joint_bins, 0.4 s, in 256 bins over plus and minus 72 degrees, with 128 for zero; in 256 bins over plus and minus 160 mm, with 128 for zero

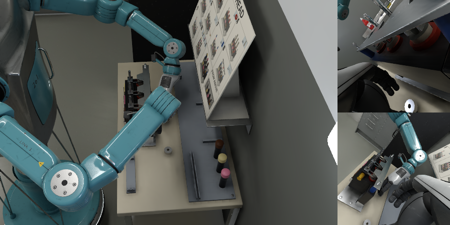R joints 81 47 -66 95 100 -72 -34, 500 -169 216, -1 -1 -100, 20 98 -1, 46, tips 15 16 124, 23 77 125, 6 77 125. L joints 80 12 -92 51 124 -62 -95, 532 6 58, 9 -14 -98, 44 89 -9, 42, tips 15 -18 124, 24 -75 126, 7 -75 126. Torso joints 312. Base. Camera 447 -846 1075, 7 64 -77, 100 -9 2

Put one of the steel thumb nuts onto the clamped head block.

127 127 131 116 138 118 103 122 128 128 128 128 128 128 128 128 128 127 126 128 126 128 128 127 112 128 128 128 128 128 128 128 128 128 128 128 128 128
